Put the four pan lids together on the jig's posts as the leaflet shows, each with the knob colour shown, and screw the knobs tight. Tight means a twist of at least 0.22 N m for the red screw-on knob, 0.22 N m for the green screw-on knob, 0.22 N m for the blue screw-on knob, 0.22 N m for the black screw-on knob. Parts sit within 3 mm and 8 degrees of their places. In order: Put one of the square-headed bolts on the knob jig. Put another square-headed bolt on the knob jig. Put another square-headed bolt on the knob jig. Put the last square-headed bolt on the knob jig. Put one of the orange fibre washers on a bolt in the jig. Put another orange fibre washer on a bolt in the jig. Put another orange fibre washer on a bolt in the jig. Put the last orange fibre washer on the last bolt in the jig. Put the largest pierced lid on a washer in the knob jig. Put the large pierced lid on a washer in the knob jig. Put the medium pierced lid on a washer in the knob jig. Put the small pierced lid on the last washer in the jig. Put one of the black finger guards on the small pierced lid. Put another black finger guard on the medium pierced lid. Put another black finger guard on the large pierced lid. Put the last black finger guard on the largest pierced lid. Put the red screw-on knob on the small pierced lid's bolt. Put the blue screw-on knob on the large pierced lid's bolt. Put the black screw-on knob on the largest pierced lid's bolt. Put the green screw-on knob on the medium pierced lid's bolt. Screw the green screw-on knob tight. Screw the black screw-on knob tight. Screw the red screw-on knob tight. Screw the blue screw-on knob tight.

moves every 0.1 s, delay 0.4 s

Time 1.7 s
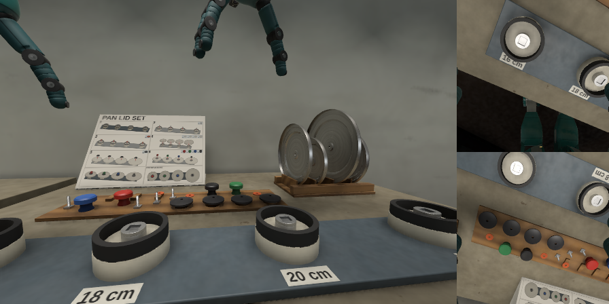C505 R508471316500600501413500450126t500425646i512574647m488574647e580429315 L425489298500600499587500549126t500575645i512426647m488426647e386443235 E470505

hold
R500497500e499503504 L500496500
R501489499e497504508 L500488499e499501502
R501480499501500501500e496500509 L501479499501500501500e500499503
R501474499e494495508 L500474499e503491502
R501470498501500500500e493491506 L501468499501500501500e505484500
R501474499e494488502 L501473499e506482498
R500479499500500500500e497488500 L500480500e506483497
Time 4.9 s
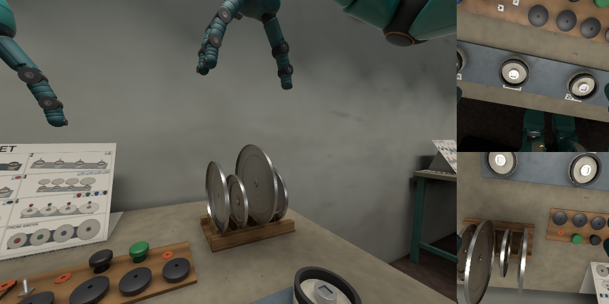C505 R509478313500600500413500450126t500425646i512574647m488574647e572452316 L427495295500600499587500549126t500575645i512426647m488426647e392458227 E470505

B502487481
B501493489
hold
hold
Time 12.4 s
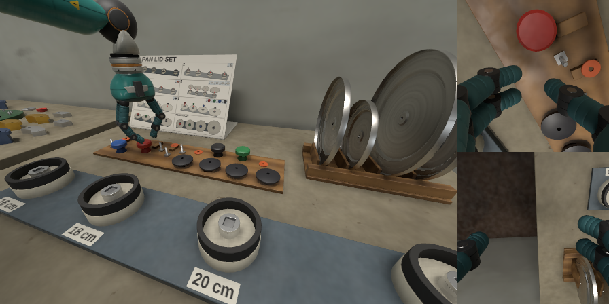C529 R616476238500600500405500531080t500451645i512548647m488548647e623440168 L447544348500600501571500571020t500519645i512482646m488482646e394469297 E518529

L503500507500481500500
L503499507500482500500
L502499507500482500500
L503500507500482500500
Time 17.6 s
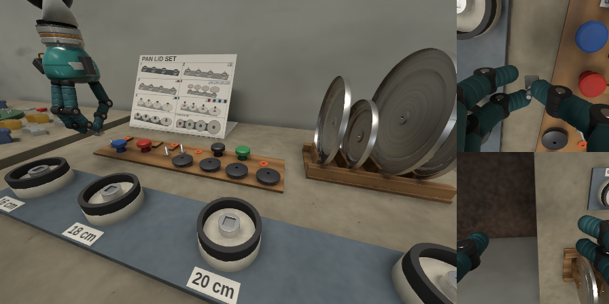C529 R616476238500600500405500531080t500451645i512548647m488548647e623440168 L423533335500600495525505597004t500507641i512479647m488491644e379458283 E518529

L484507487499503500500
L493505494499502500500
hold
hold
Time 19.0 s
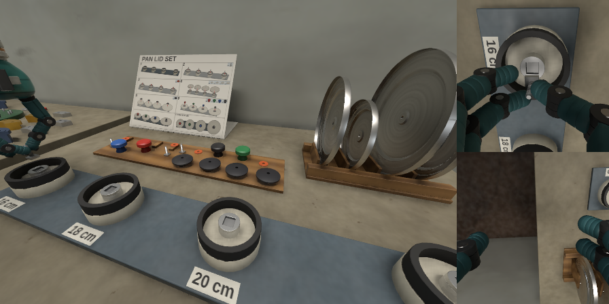C529 R616476238500600500405500531080t500451645i512548647m488548647e623440168 L403538319499600491538509592004t500507641i512479647m488491644e368449265 E518529

L499506501
L499505500
L499505500
L500506500
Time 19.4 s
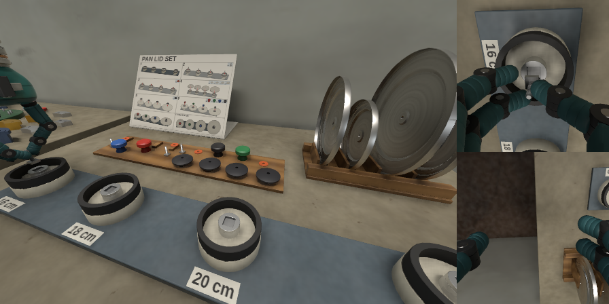C529 R616476238500600500405500531080t500451645i512548647m488548647e623440168 L403540318499599490540510591004t500507641i512479647m488491644e368450266 E518529

L500506500
L500506500
L500505500
hold
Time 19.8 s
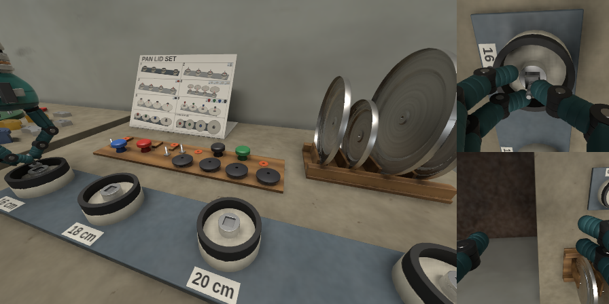C529 R616476238500600500405500531080t500451645i512548647m488548647e623440168 L403543318499599490541510591004t500507641i512479647m488491644e368451267 E518529

hold
hold
Lt500499500m500501500
Lt500501500m500499500
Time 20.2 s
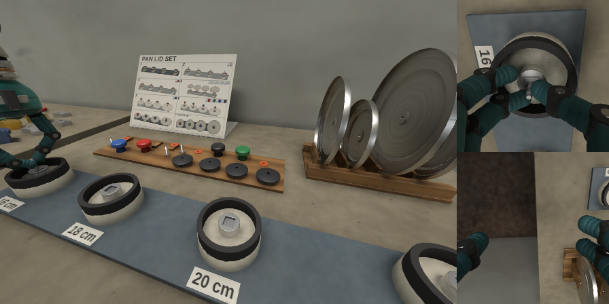C529 R616476238500600500405500531080t500451645i512548647m488548647e623440168 L403545318499599490541510591004t500507641i512479647m488491644e369452267 E518529

L500499500t500502500i500498500m500498500
L500493500i500501500
L500486500i500503500
L501480502t500505501m500497501
L501479507t500507503m500495502
L503485519501499500500t500508503m500494502
R500500500 L505494532502498500500t500506503m500495502e509508519
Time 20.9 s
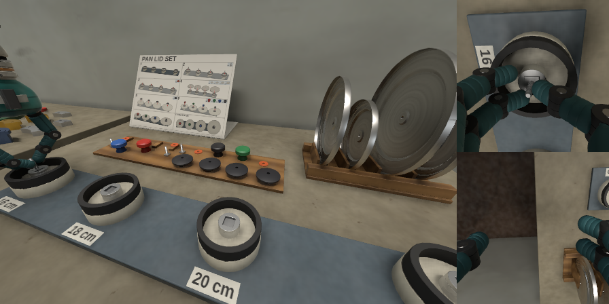C529 R616476238500600500405500531080t500451645i512548647m488548647e623440168 L402544318499599490541510591007t500508641i512478647m488490644e368452267 E518529

L507500543503498500500
L508500549503497500500t500503501m500498501
L507502550503497500500
L507504551504497500500
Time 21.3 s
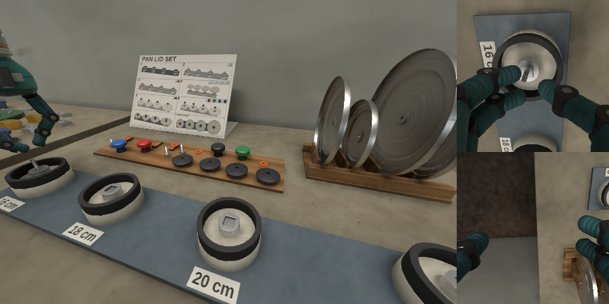C529 R616476238500600500405500531080t500451645i512548647m488548647e623440168 L403536322499600491540509591014t500514644i512482646m488486645e369451267 E518529

L507511549504497500500m500499500
L507517544504497500500
L505518533
L503513521503499501500
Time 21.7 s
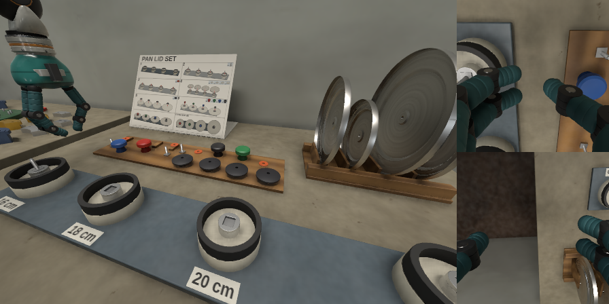C529 R616476238500600500405500531080t500451645i512548647m488548647e623440168 L406536343500600494537505593019t500519645i512482646m488483646e376458280 E518529

L501507510
hold
hold
hold
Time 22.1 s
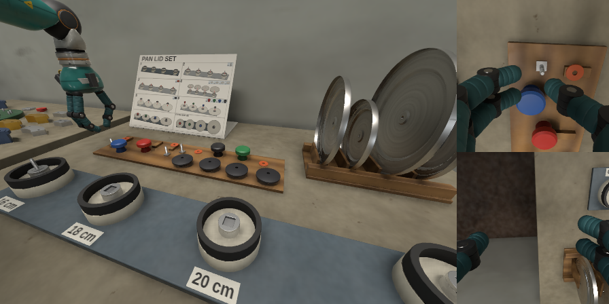C529 R616476238500600500405500531080t500451645i512548647m488548647e623440168 L410542361501600498533502594020t500519645i512482646m488482647e388467292 E518529

L501503498
L501507497
L501515497
L501522498
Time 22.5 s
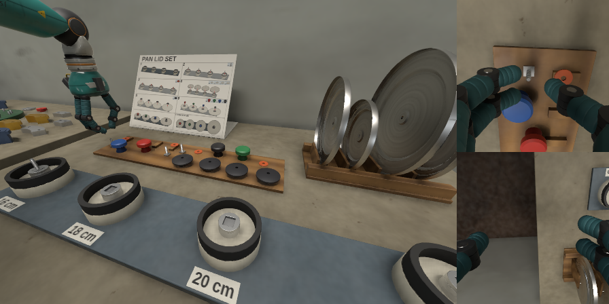C529 R616476238500600500405500531080t500451645i512548647m488548647e623440168 L410544364500600500533500595020t500519645i512482646m488482647e390469294 E518529

L500521499
L500514500
L500508500
hold
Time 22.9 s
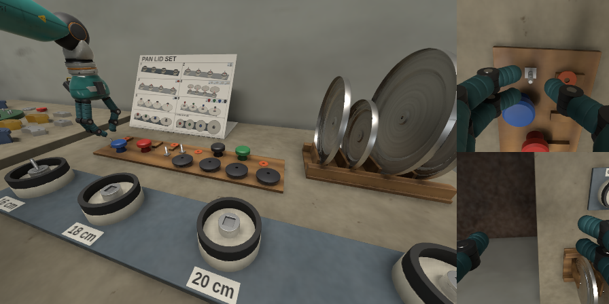C529 R616476238500600500405500531080t500451645i512548647m488548647e623440168 L410547363500600500533500595020t500519645i512482646m488482647e389470294 E518529

hold
hold
Lt500496499i500498500m500503499
Lt500495498
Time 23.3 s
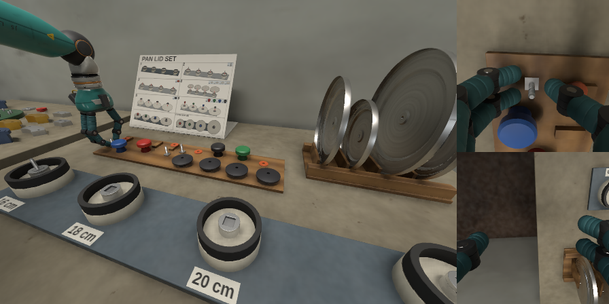C529 R616476238500600500405500531080t500451645i512548647m488548647e623440168 L410554363500600500533500595020t500519645i512482646m488482647e390473294 E518529

Lm500503499
Lt500495498i500498500m500503499
Lt500496498m500503499
Lt500496499m500503499
Lt500497499m500503499
Lt500497499m500503499
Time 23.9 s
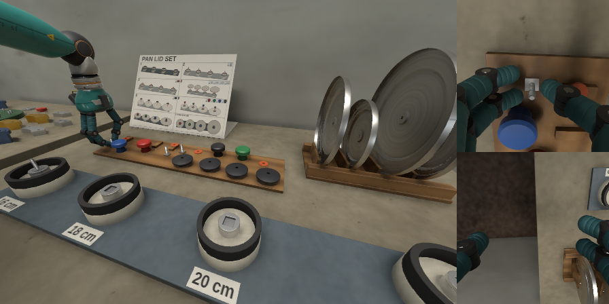C529 R616476238500600500405500531080t500451645i512548647m488548647e623440168 L410554363500600500533500595016t500515644i512480647m488484646e390473294 E518529

Lt500497499m500503499
Lt500497499m500503499
Lm500503499
Lt500497499m500503498
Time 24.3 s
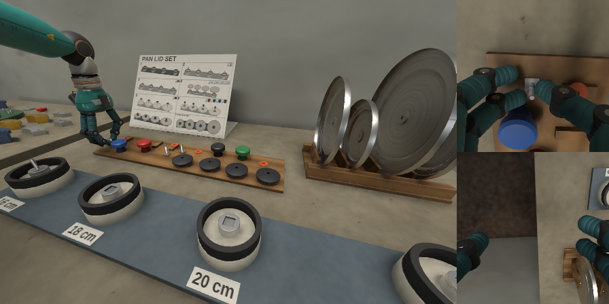C529 R616476238500600500405500531080t500451645i512548647m488548647e623440168 L410554363500600500533500595010t500510642i512479647m488488645e390473294 E518529

Lt500498500m500503499
Lm500503499
L500499500m500503499
L500492500
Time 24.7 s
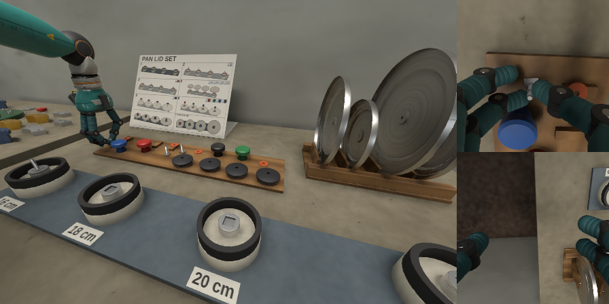C529 R616476238500600500405500531080t500451645i512548647m488548647e623440168 L410554363500600500533500595006t500508641i512479647m488490644e390473294 E518529

L500483500
L502470498
L505462493499501500500
L512462482499502500500
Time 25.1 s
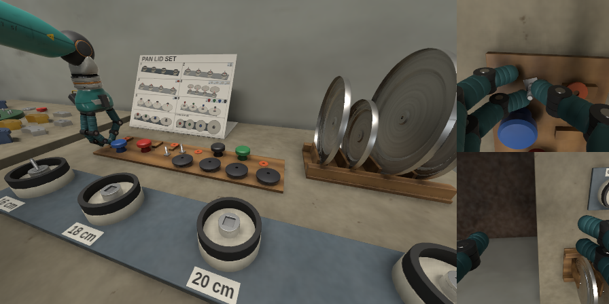C529 R616476238500600500405500531080t500451645i512548647m488548647e623440168 L410554363500600500533500595005t500507642i512479647m488491643e390473294 E518529

L519470471499503500500
L525482463498504500500
L529494457497504500500e488485486
L530500455497505500500
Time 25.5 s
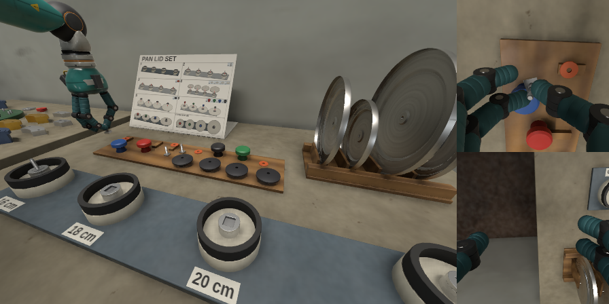C529 R616476238500600500405500531080t500451645i512548647m488548647e623440168 L412540361500600500533500594005t500507642i512479647m488491643e388467292 E518529

L531500455497505500500
L531501455497505500500
L530501455497504499500
L530501455497504499500
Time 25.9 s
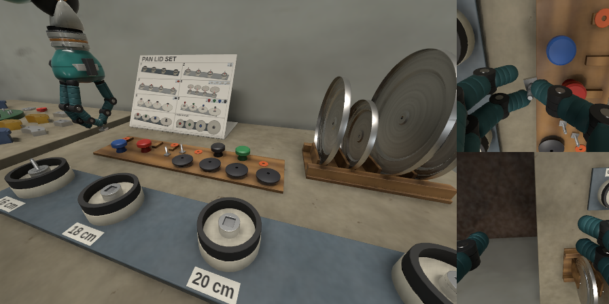C529 R616476238500600500405500531080t500451645i512548647m488548647e623440168 L423534343499600498539502592005t500507642i512479647m488491643e381460286 E518529

L530501456498505500500
L529502458498505500500
L527505461497504500500
L521507470498503500500
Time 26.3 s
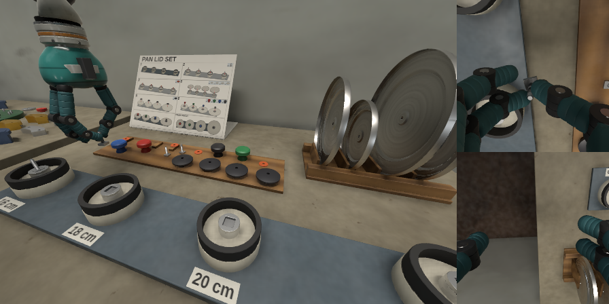C529 R616476238500600500405500531080t500451645i512548647m488548647e623440168 L436534323499600495545505589005t500507642i512479647m488491643e379457283 E518529

L513507481499502500500
L505504491
hold
L500500500499500499500
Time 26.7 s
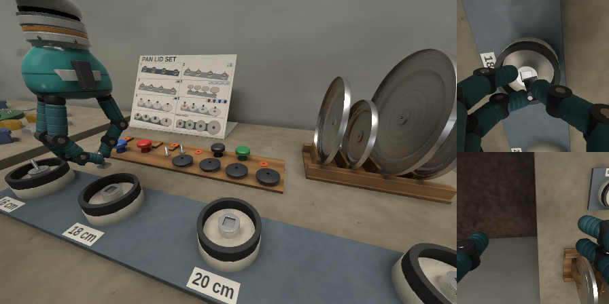C529 R616476238500600500405500531080t500451645i512548647m488548647e623440168 L448535305498600492551508585005t500507642i512479647m488491643e380458285 E518529

hold
hold
hold
L499502501501501501500
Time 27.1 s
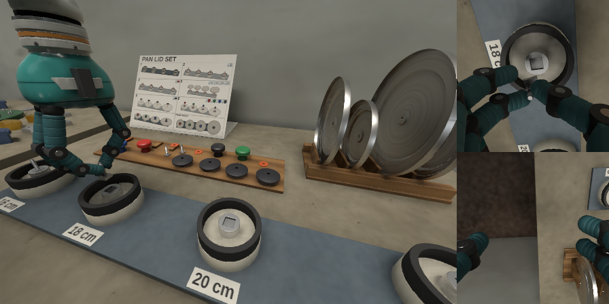C529 R616476238500600500405500531080t500451645i512548647m488548647e623440168 L450537301498600492552508585005t500507642i512479647m488491643e382460286 E518529

L499505502502502501500
L499506501502503501500
L498505501502503500500
L498505501501503500500
L498505501501503501500
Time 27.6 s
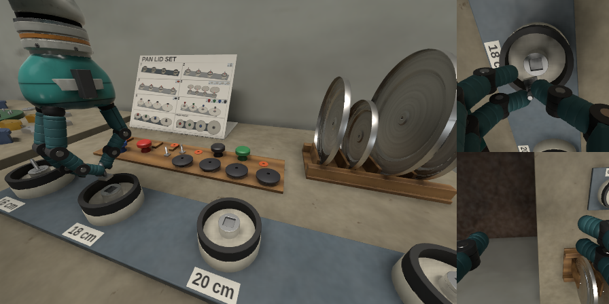C529 R616476238500600500405500531080t500451645i512548647m488548647e623440168 L450537302497600492553508584005t500507642i512479647m488491643e382460286 E518529

L499505501502503501500
L499505501502503501500
L498505502502502501500
L498505501501501500500
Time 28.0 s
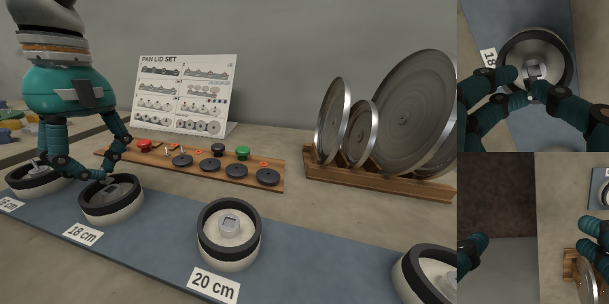C529 R616476238500600500405500531080t500451645i512548647m488548647e623440168 L449540302497600494557507582005t500507642i512479647m488491643e381461286 E518529

L499505500e500498500
L500506500
L501505501
L500506500
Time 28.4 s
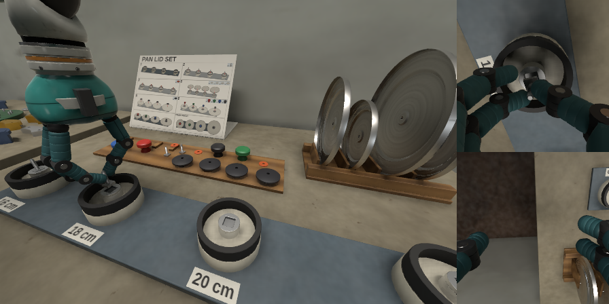C529 R616476238500600500405500531080t500451645i512548647m488548647e623440168 L449542303495600497560505580005t500507642i512479647m488491643e382462287 E518529

L499505500
hold
L500501500
L500500500
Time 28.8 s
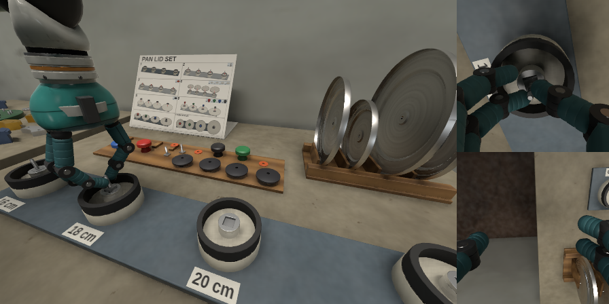C529 R616476238500600500405500531080t500451645i512548647m488548647e623440168 L449544303496600497560505580005t500507642i512479647m488491643e382462287 E518529

hold
hold
hold
hold
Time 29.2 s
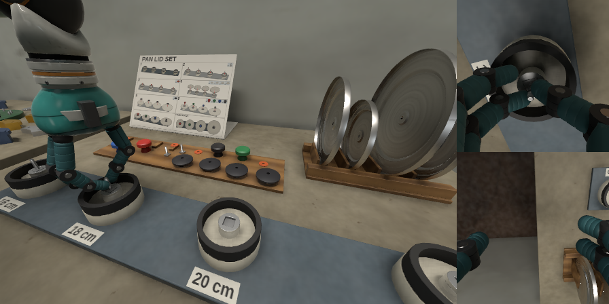C529 R616476238500600500405500531080t500451645i512548647m488548647e623440168 L448545303496600497560505580005t500507642i512479647m488491643e382463287 E518529

hold
Lt500499500m500502500
Lt500499500m500501500
Lt500501500i500499500m500499500
L500499500t500502500m500498500
L500493500i500501500
L500486501i500504500
L500480502500501500500t500503500m500499500
L501479506t500506502m500496502
L504486519500503500500t500508502i500501500m500495502
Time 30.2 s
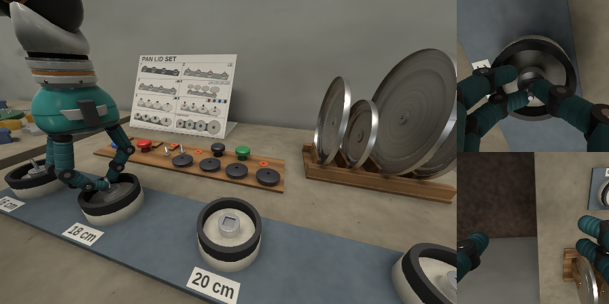C529 R616476238500600500405500531080t500451645i512548647m488548647e623440168 L448545303496600497560505580007t500509642i512478647m488490644e382463287 E518529

L506495532500504499500t500507502m500494502
L507500543501505499500t500505502
L508500550501506499500m500497501
L509501551501507498500
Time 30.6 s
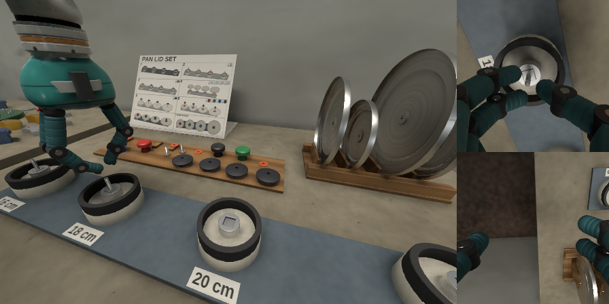C529 R616476238500600500405500531080t500451645i512548647m488548647e623440168 L449536306496600498561504579011t500513643i512482647m488488644e381459286 E518529

L509504551501507498500e522508517
L508512549501506499500e525510518
L507518545502506499500
L505518534502505499500
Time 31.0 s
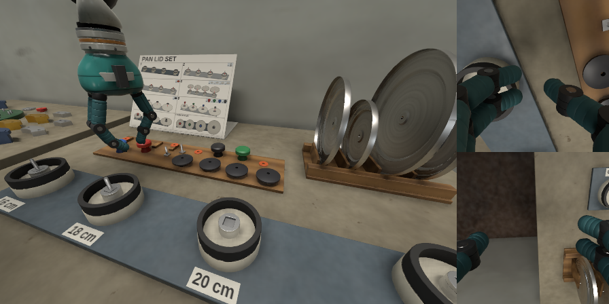C529 R616476238500600500405500531080t500451645i512548647m488548647e623440168 L452536325497600498568503574019t500519645i512482647m488483646e387462291 E518529

L503513521
L501508510501501500500
hold
hold
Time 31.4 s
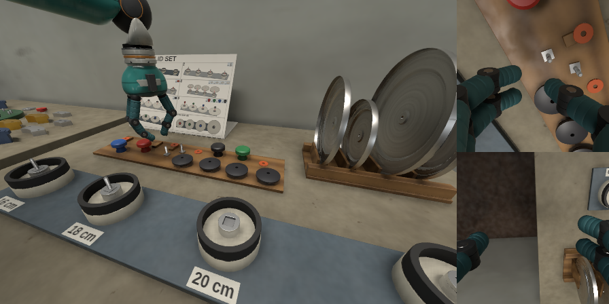C529 R616476238500600500405500531080t500451645i512548647m488548647e623440168 L456541345500600499574501567020t500519646i512482647m488482646e398467299 E518529

hold
L500503500
L501508500
L501516500
